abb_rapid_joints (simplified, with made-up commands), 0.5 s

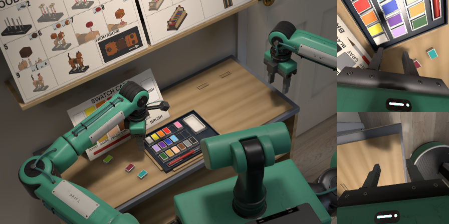R joints 112 57 -101 97 -77 96 -66, 587 -360 120, -1 0 -100, -97 -26 1, 60. L joints 92 36 -83 102 93 -98 -43, 576 142 55, 0 0 -100, -95 32 0, 44. Torso joints 441. Base. Camera -605 333 1331, 70 -17 -70, -32 -95 -8
T_ROB_R: MoveAbsJ [112.3,57.3,-101.1,96.8,-76.9,96.4,-65.7], v10, fine, tool0;
T_ROB_R: g_MoveTo 59.9;
T_ROB_L: MoveAbsJ [92.0,36.0,-82.9,101.7,93.2,-97.8,-42.8], v10, fine, tool0;
T_ROB_L: g_MoveTo 43.9;
Set_torso [440.9];
Set_base [0.0,0.0,0.0];

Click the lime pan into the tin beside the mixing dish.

T_ROB_R: MoveAbsJ [112.4,57.2,-101.0,96.7,-76.8,96.6,-65.8], v10, fine, tool0;
T_ROB_L: MoveAbsJ [91.7,45.1,-83.1,103.6,93.0,-97.7,-69.9], v200, fine, tool0;
Set_torso [439.0];
Set_base [0.0,-0.2,0.0];
